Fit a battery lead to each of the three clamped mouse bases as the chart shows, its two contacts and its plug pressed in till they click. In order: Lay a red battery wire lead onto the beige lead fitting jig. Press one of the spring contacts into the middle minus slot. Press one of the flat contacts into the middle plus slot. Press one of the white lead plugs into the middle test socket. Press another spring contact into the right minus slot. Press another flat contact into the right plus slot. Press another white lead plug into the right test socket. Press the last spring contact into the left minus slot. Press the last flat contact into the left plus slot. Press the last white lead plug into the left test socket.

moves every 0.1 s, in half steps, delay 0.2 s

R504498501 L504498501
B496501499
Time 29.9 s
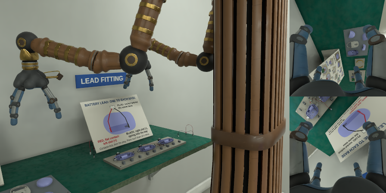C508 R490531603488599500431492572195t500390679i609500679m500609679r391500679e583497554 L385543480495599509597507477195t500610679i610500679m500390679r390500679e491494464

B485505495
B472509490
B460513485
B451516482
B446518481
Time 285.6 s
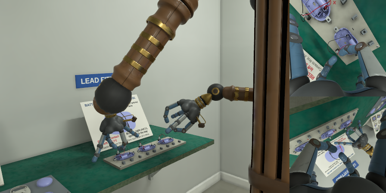C508 R531572531420558518444418513014t500484662i646500657m500517663r354500657e685528477 L462600525511599511573499432015t500517663i645500659m500483663r357500660e475520416

R595468567501514496500 L507414467518506513500e505492426
R588470559500514498500 L507434453523508520500e504482402
R579474552500514498500 L508456445525512522500e498464387
R566478544500512498500 L509464441527512524500e498448374
R551484536500508498500 L510462435530512529500e500430363
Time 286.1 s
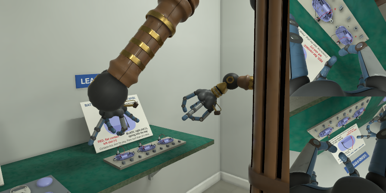C508 R557564549425561526443420521014t500484662i646500657m500517663r354500657e698519473 L462579518500597524568518429016t500518663i644500659m500482663r354500658e475514394

R535490525502506498500 L512460429532514531500e509418358
L513460427534514533500e522414362
L513460427532512533500e537418372
L512460429531512535500e555428385
R504500501 L513466441526510530500e560442406
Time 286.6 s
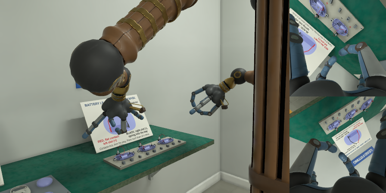C508 R566561556427561531444421524014t500484662i646500657m500517663r354500657e701517472 L463568500477582553548557433016t500518663i644500659m500482663r354500658e480493357

L510476459519508521500e539454439
L505486477512504514500e511464469
Le500482488
hold
L500500502
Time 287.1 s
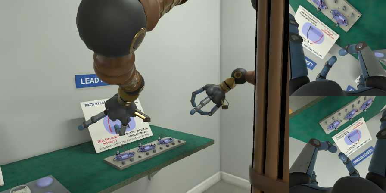C508 R566561556427561531444421524014t500484662i646500657m500517663r354500657e701517472 L465560489465564568529577443016t500518663i644500659m500482663r354500658e488482343

hold
hold
hold
hold
hold
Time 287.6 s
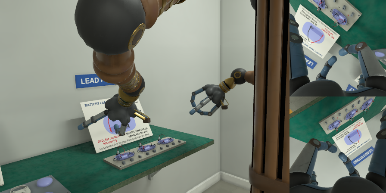C508 R566561556428561531443421524014t500484662i646500657m500517663r354500657e701516472 L465561489465564568530576443016t500518663i644500659m500482663r354500658e488482343

hold
hold
hold
hold
hold
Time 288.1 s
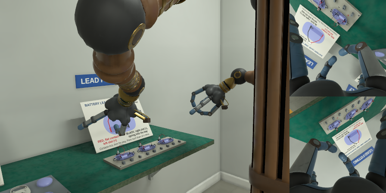C508 R566561556428561531443421524014t500484662i646500657m500517663r354500657e701516472 L465561489465564568530576443016t500518663i644500659m500482663r354500658e488482343

hold
hold
hold
hold
hold
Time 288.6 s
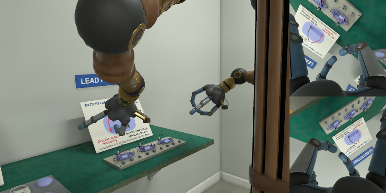C508 R566561556428561531443421524014t500484662i646500657m500517663r354500657e701516472 L465561489465564568530576443016t500518663i644500659m500482663r354500658e488482343

done
